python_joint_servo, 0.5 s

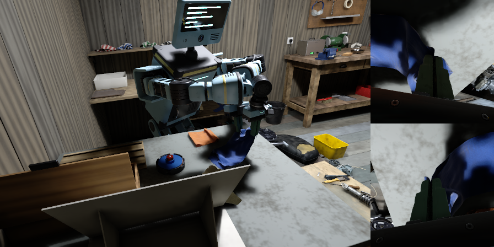R joints 125 15 -90 59 -82 96 60, 625 -110 114, -8 3 -100, -27 -96 -1, 3. L joints 130 0 -99 82 -92 77 -114, 532 -88 91, 24 -7 -97, 28 96 0, 2. Torso joints 361. Base. Camera 1079 -857 558, -70 57 -42, 65 75 -7
right.servo_j([2.187, 0.258, -1.573, 1.029, -1.434, 1.668, 1.053])
right.gripper.move(0.003)
left.servo_j([2.271, 0.002, -1.722, 1.425, -1.607, 1.341, -1.991])
left.gripper.move(0.002)
torso.move(0.361)
base.move(0.000, 0.000, 0.000)

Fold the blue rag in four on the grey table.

right.servo_j([2.102, 0.262, -1.356, 1.046, -1.601, 1.796, 1.066])
right.gripper.move(0.005)
left.servo_j([2.290, -0.005, -1.706, 1.423, -1.588, 1.361, -1.990])
torso.move(0.362)
